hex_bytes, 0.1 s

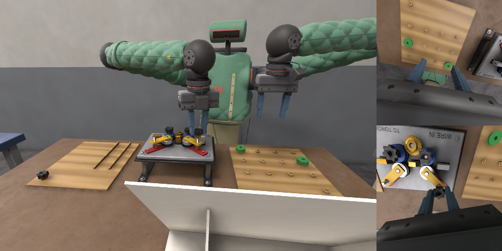R 28 223 504, 0 100 -1, 97 0 23, 28. L 263 187 546, 0 100 0, -100 0 9, 60. Camera 376, 0 38 92, 100 1 0

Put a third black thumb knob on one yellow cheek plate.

7FE8038118027E1753FED8007FF800800800800750
